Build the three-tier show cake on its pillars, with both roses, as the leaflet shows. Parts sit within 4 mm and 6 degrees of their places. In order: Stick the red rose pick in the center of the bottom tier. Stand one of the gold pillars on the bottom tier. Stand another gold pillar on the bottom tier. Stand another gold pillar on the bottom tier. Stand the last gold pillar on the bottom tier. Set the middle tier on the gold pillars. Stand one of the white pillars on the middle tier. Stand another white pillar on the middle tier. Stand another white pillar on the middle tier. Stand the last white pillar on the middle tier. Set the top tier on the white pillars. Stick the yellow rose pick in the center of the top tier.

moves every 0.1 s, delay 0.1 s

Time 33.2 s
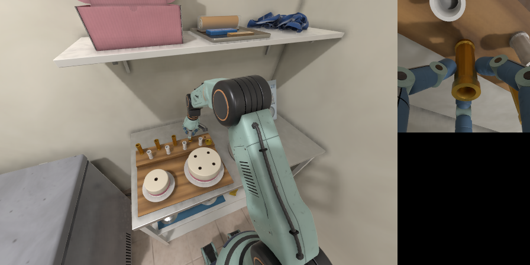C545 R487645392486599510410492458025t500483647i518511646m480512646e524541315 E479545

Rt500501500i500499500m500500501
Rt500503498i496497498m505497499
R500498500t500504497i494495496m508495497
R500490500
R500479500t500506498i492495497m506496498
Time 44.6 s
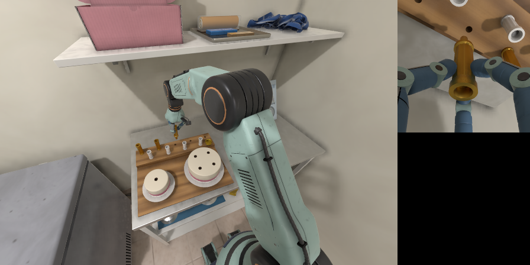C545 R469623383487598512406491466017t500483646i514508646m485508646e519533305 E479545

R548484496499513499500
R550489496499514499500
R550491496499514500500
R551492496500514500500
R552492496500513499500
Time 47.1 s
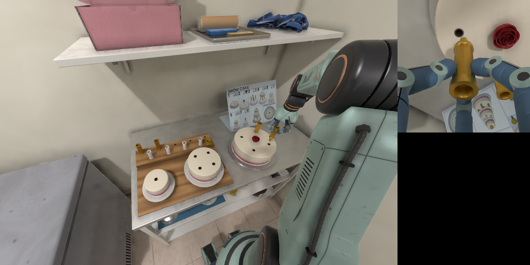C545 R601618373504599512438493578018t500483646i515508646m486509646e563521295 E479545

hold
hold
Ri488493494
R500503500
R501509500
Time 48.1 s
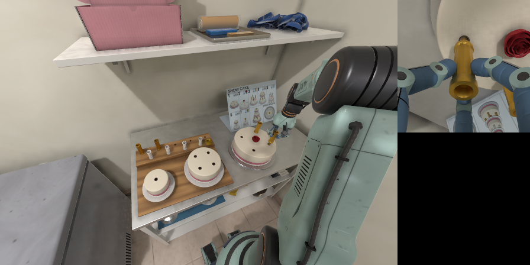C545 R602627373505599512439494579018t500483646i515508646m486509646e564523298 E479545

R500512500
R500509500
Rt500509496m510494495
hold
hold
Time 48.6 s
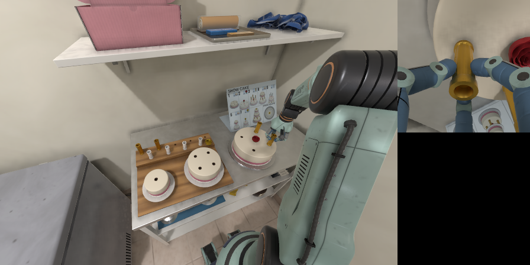C545 R603632373505599512439494579018t500483646i515508646m486509646e565525300 E479545

Rt500507497i491495495m508496496
Rt500502499i497498499m503499499
Rt500499500i501500500m499501500
Rt500497500i503501500m497502500
Rt500495500i504502500m496502500
Rt500486500i512507500m488507500
Rt500489500m490506500
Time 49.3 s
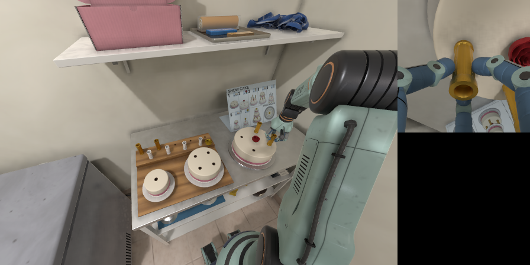C545 R603632373505599512439494579023t500480646i517509646m483510646e565525300 E479545

Ri508505500
Rt500498500
Ri500501500
R500498500m500500501
R500487500
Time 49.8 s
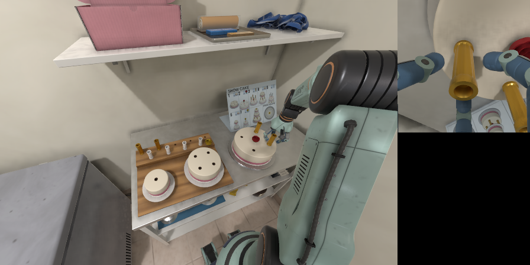C545 R603632373505599512439494579046t500469646i527515647m473516646e565525300 E479545

R499475500
R495472500500498500500
R489477500500495500500
R477484501500493500500
R465490500500492500500
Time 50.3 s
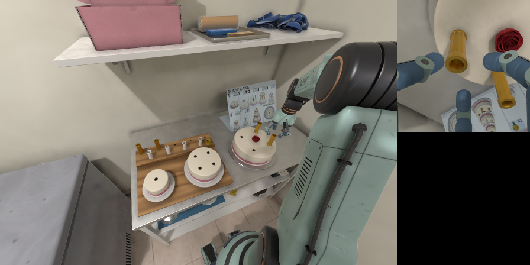C545 R599621373505599512435494576046t500469646i527516647m473516647e563521296 E479545

R455494500501490500500
R448497500501488501500
R446499500500487501500
R445500501500487501500
R445500501500487501500
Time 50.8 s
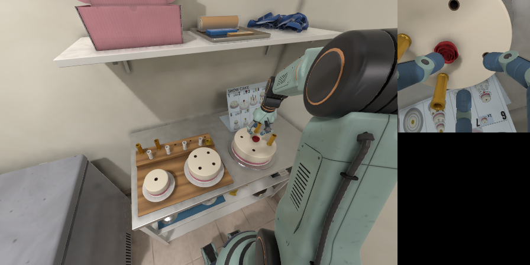C545 R572618373502599514421493561046t500469646i527516647m473516647e553517290 E479545

R445501500500488501500
R445502500501488501500
R445503501501487501500
R445504501500487501500
R445504501500487501500
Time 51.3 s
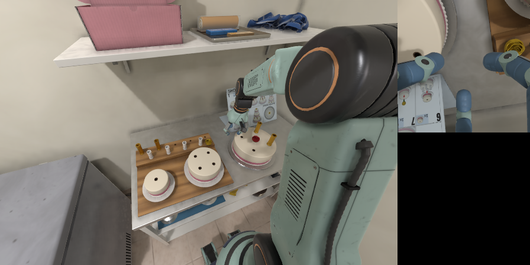C545 R542619374498599515409492540046t500469646i527516647m473516647e545516288 E479545

R445504501501487501500
R445504500501487501500
R445505500500487501500
R445506501500487501500
R446506501501488501500
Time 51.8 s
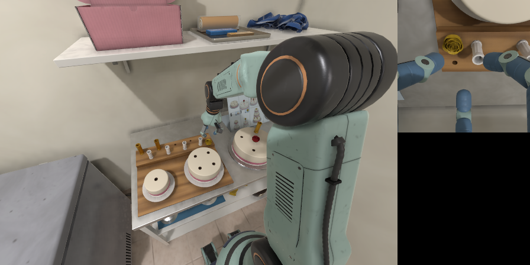C545 R511622374494599514402492517046t500469646i527516647m473516647e537519291 E479545

R446506500501488501500
R446506500501487501500
R445506501500487501500
R446506501500487501500
R446507501501487501500
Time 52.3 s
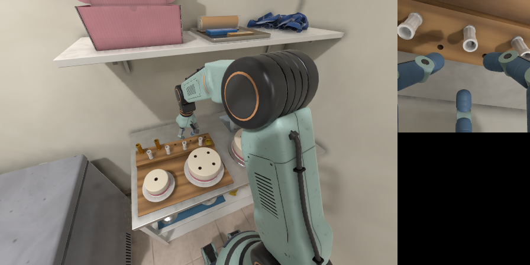C545 R481625374491599513401492493046t500469646i527516647m473516647e526525297 E479545

R446507501501488501500
R446507501500488501500
R448507501501488501500
R451507500501488501500
R459507500501490500500
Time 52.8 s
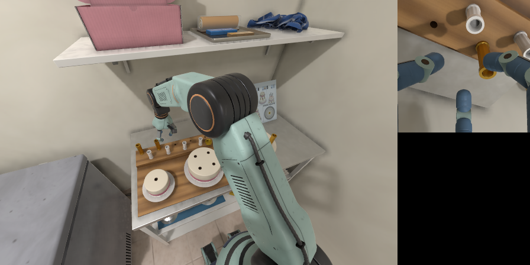C545 R451629374487599512405492470046t500469646i527516647m473516647e512535303 E479545

R468507500500493500500
R479508501500495501500
R487508501500497501500
R495506500
R499502500
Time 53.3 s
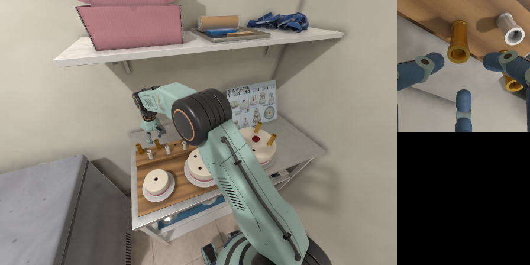C545 R438633374486599510409492460046t500469646i527516647m473516647e502545307 E479545

hold
hold
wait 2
R505507501t500504500i496497500m505497500
R508514503
R506518502t500504500i496497500m505497500
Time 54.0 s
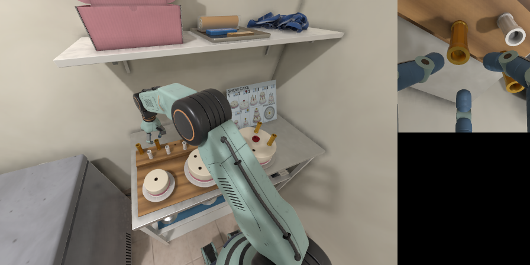C545 R439634374486599510409491460045t500470646i526515647m474515647e503545307 E479545

R502521501t500504500i495498500m505497500
R500520500t500504500i495498500m505497500
R500516500t500504500i495498500m505497500
R501509499t500504500i496497500m505497499
R500504500t500504500i496497500m505497499
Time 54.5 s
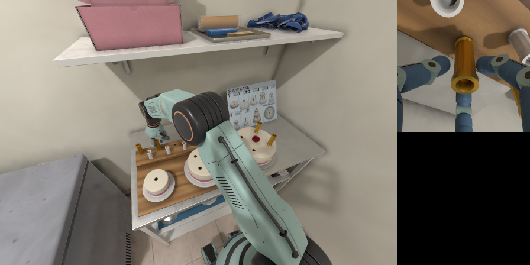C545 R440644375486599510409491460029t500476646i519511647m482511647e502548309 E479545

Rt500504500i496497500m505497500
R500500500t500504500i498499500
Rt500504500i500501500m499501500
Rt500502499i495498498m504498498
Rt500505497i490494495m509495495
